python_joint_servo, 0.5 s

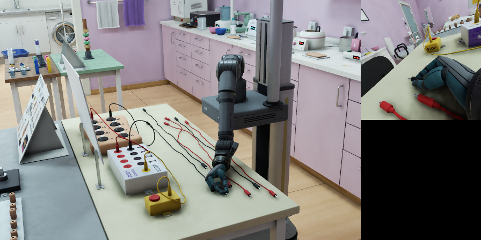R joints -58 75 1 73 11 -39 68, 396 572 769, -2 91 -41, 100 2 0, 1, tips 14 29 105, 13 48 106, 5 37 60. Torso joints 520. Base. Camera 937 1651 1456, -33 -88 -34, -93 36 -4
arm.servo_j([-1.021, 1.305, 0.014, 1.266, 0.187, -0.677, 1.194])
arm.gripper.move(0.001)
arm.move_thumb(0.014, 0.029, 0.105)
arm.move_index(0.013, 0.048, 0.106)
arm.move_middle(0.005, 0.037, 0.060)
torso.move(0.520)
base.move(0.000, 0.000, 0.000)

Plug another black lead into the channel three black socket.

arm.servo_j([-1.002, 1.137, 0.006, 1.435, 0.157, -0.635, 1.184])
arm.gripper.move(0.000)
arm.move_thumb(0.013, 0.042, 0.101)
arm.move_index(0.016, 0.034, 0.101)
arm.move_middle(0.005, 0.037, 0.054)
